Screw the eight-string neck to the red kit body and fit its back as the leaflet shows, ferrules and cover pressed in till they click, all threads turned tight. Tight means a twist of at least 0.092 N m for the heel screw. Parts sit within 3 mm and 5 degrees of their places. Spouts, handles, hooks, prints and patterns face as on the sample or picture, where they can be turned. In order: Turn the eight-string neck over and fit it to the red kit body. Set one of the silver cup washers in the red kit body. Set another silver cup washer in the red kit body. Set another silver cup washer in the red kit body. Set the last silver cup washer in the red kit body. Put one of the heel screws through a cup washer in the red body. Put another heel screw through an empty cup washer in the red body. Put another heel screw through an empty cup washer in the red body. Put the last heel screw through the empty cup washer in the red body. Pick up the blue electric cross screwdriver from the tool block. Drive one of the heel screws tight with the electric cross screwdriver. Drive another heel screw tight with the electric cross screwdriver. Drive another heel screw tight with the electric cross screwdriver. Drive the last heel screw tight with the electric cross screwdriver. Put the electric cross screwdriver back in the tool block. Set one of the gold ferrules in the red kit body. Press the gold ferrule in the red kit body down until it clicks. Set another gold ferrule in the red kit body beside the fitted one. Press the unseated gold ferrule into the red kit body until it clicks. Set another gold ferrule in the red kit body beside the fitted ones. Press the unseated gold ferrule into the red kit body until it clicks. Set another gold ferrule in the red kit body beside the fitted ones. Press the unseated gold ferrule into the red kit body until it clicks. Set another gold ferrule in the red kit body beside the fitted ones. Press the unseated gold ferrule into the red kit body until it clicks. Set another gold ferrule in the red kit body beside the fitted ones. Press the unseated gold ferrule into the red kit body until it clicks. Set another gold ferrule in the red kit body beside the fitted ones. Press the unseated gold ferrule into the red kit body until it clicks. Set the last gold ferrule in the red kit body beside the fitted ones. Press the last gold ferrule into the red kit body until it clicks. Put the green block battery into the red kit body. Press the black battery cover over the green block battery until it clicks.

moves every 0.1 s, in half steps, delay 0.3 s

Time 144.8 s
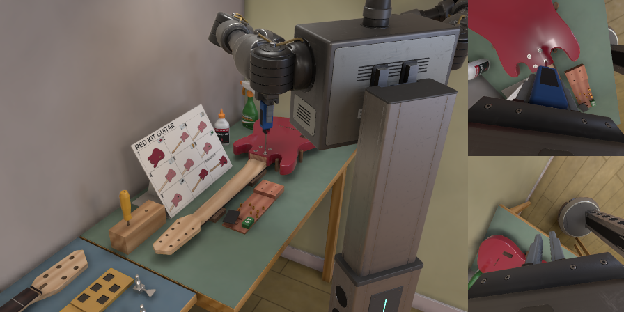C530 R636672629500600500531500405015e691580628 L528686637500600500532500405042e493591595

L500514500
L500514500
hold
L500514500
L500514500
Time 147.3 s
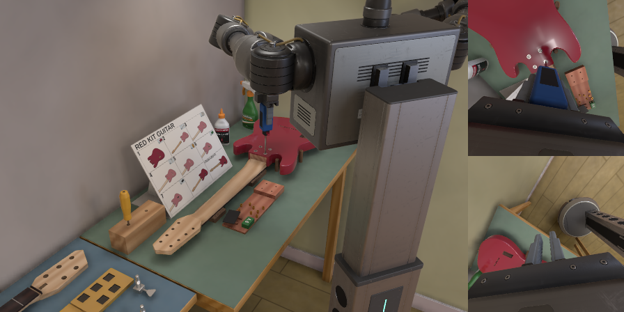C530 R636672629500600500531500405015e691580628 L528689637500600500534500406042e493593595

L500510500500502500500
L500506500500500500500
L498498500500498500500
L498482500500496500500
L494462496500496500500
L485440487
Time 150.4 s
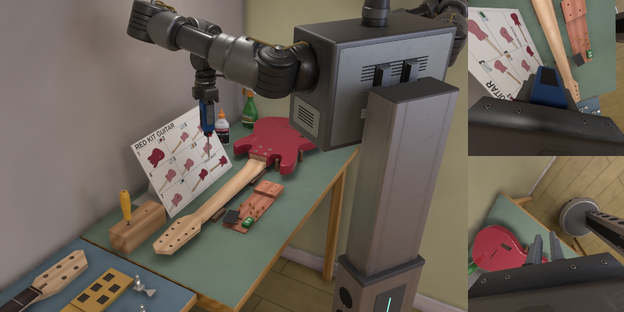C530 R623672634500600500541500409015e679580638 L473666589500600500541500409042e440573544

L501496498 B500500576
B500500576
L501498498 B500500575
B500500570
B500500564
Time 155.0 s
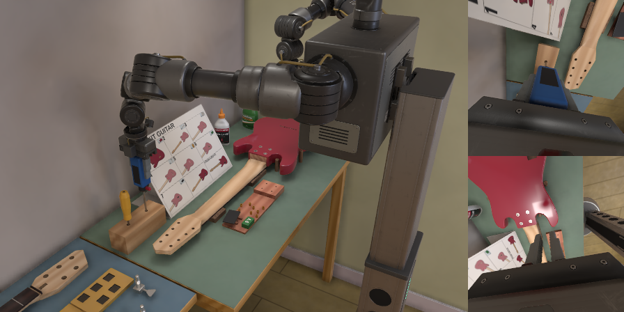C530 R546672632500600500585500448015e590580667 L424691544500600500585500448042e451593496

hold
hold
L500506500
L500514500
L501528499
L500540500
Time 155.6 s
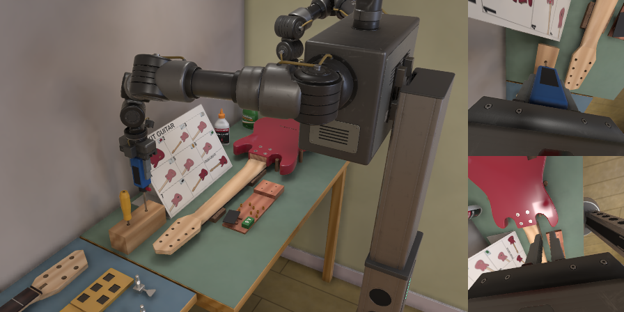C530 R546672632500600500585500448015e590580667 L424691544500600500585500448042e451593496

L500544500
L501540499
L501530499499500501500
L501522499
L500512497
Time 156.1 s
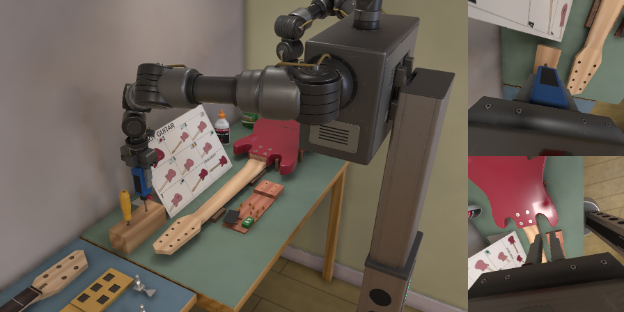C530 R546672632500600500585500448015e590580667 L424700544500600500585500448042e452599498

L500508497
hold
L501502499500500500518
hold
hold
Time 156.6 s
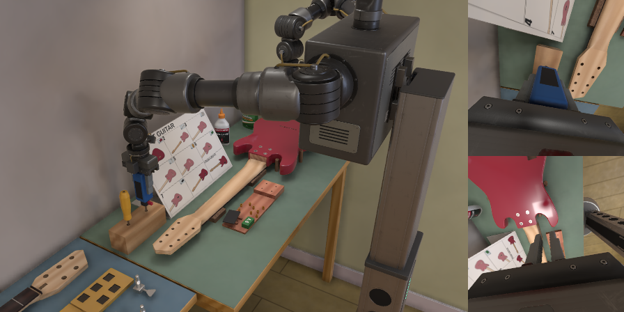C530 R546672632500600500585500448015e590580667 L424705544500600500585500448042e453604499

hold
hold
hold
hold
hold
R497508492 L499490499
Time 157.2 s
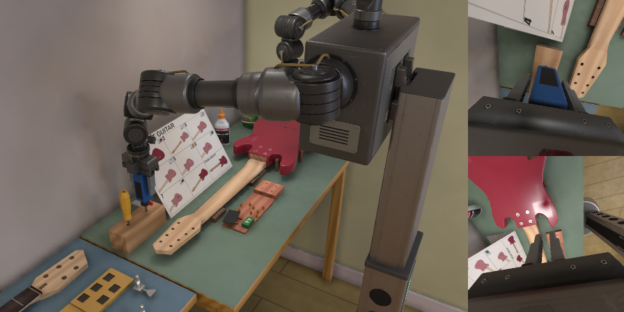C530 R546672632500600500585500448015e590580667 L424705544500600500585500448060e453604499

R493518479 L500480500
R487534462 L500466500
R480546449 L499454499e492460494
R473562431 L497438500
R469574415 L500428500
R466584407 L501424499
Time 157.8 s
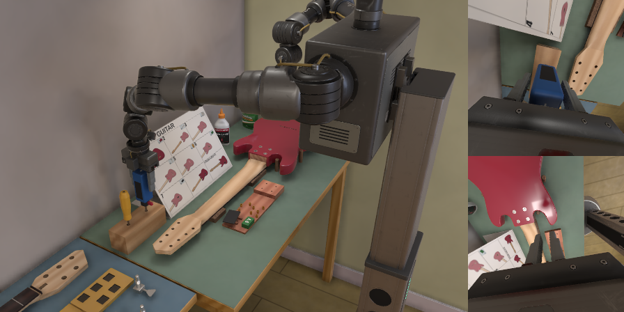C530 R545677627500600500585500448015e585583666 L424700544500600500585500448060e452601498

R465588402 L499420499
R465588402e397578433 L499430499
R465588402 L500444500
R464586404 L503462500
R465586402 L500474500
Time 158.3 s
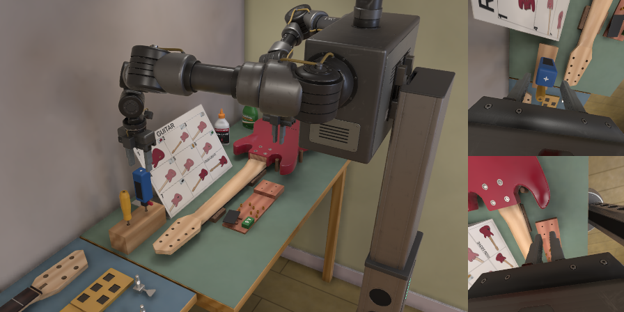C530 R536698604501600500585499448015e559599656 L424681544500600501585501448060e450588494

R466584404 L501488499
R468580411
R472566426e465554422 L500500500
R479554439
R485538456
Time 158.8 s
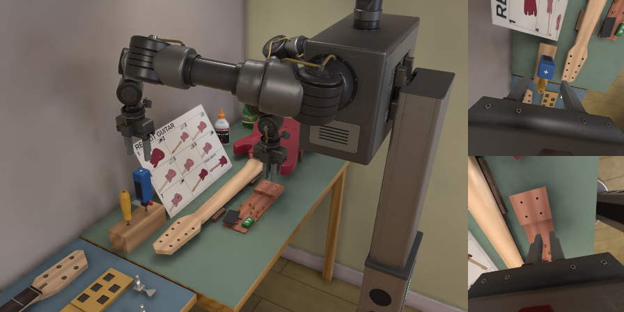C530 R527720579501600500585499448015e538621634 L424674544500600500585500448060e450582493

R492524472
R496512487
R499504496
hold
hold
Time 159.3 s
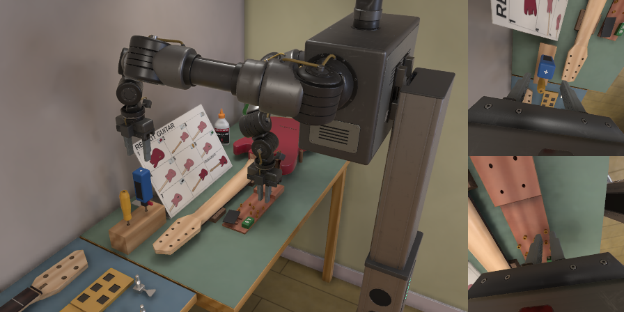C530 R522731566500600500585500448015e532632619 L424674544500600500585500448060e450582493

R500504500
R499510501
R500518503
R500522503
R500522500
R499520499
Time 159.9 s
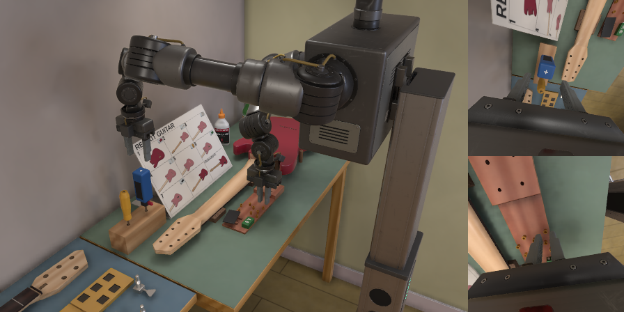C530 R522733566500600500586500448015e532633618 L424674544500600500585500448060e450582493

R499516499
R500508500
R500502500
hold
R500500500500500500484
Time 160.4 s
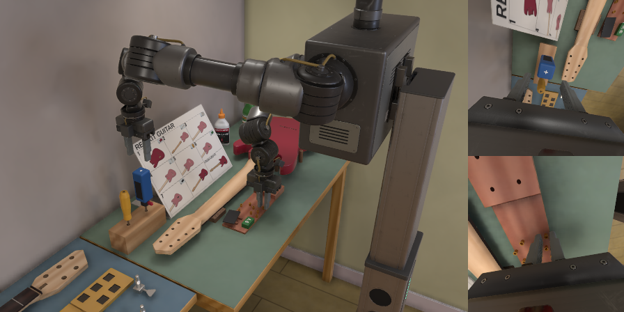C530 R522738566500600500586500448015e534636617 L424674544500600500585500448060e450582493

hold
hold
hold
hold
hold
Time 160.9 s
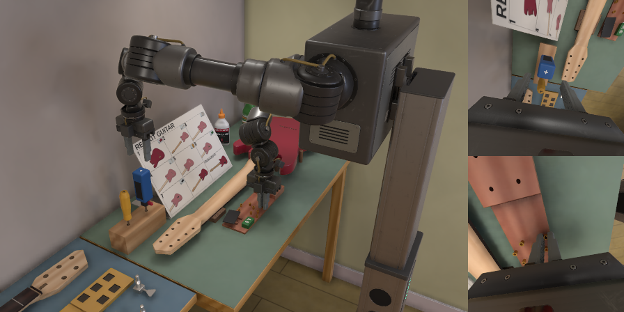C530 R522739566500600500586500448008e534636617 L424674544500600500585500448060e450582493

R500494500
R501484501
R500472506
R501460513
R507448527
R511442545e504450547
R515442567e518444564
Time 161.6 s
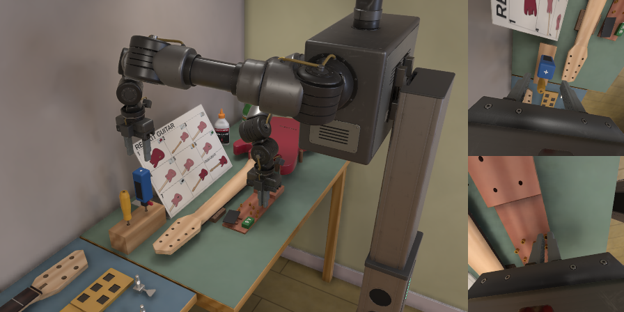C530 R522735567500600500586500448008e534635619 L424674544500600500585500448060e450582493

R518450586500500500500e536448577
R521462606e558452589
R524474617e573456591
R526486626e586460589
R526496629
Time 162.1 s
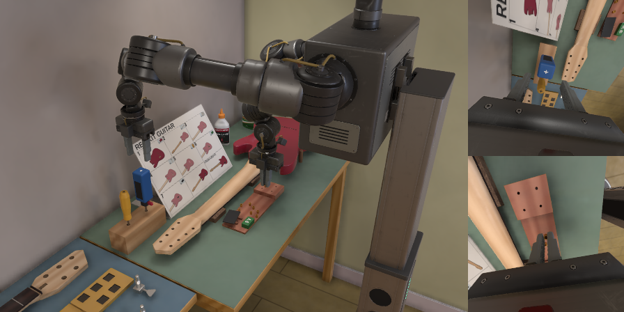C530 R525721581500600500585500448008e537622633 L424674544500600500585500448060e450582493

R528500633
R525498630
R525500630
R526500632e578472538
R526500632e569474530
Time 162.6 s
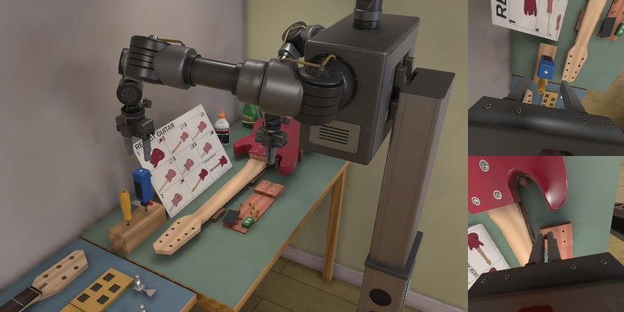C530 R531718613500600500586500448008e560613654 L424674544500600500585500448060e450582493

R526498632e564478524
R525500630e554486517
R526500632e549494513
R526500632e540504509
R526500629
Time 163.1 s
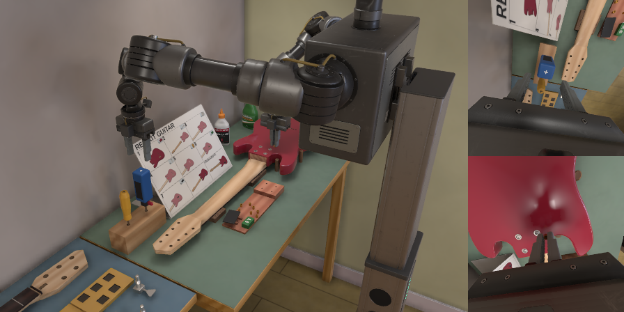C530 R538718647500600499586500448008e580607664 L424674544500600500585500448060e450582493

R525498627
R522498619
R519500599
R515500581
R511500557
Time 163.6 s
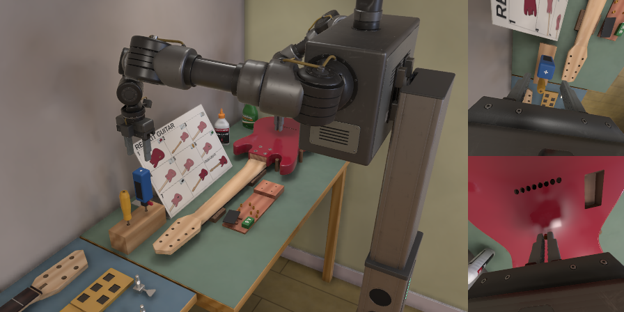C530 R545718681500600499585500448008e588607666 L424674544500600500585500448060e450582493

R506500537
R503500517
hold
R500498500
hold
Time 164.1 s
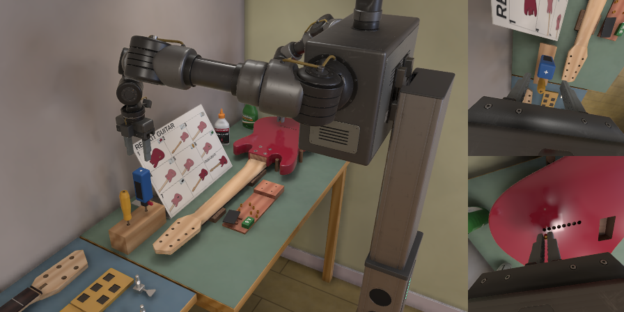C530 R549718700500600500586500448008e584610665 L424674544500600500585500448060e450582493

R500500500
hold
hold
hold
hold
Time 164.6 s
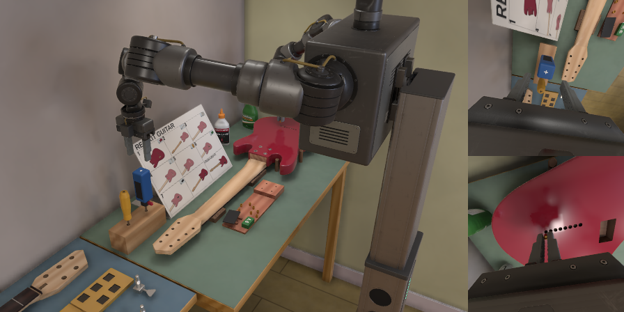C530 R549718701500600500585500448008e583610665 L424674544500600500585500448060e450582493

hold
R500500497
hold
hold
R500498500
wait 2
R500504500
R500510500
R500516500
